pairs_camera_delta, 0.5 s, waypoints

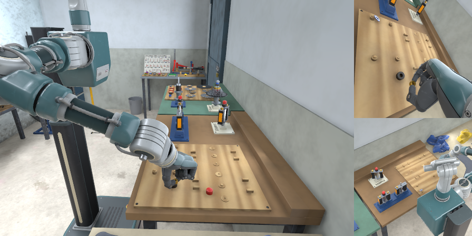R -1 193 587, 0 92 38, 66 -29 70, 1, tips 18 34 106, 18 57 108, 7 43 65, -10 41 57, -21 41 52. Base. Camera 440, 1 -92 -38

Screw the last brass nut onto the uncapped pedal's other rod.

position x=+5 y=-92 z=+68 rotation rx=+0.1 ry=-1.9 rz=-0.5 grip=-1 thumb thumb_x=+1 thumb_y=+6 thumb_z=-3 index index_x=+2 index_y=-8 index_z=-4 middle middle_x=+0 middle_y=+1 middle_z=-2 ring ring_x=-1 ring_y=+1 ring_z=-1 little little_x=+0 little_y=+0 little_z=+0 | base forward=+0 left=+0 turn_left=+0.0
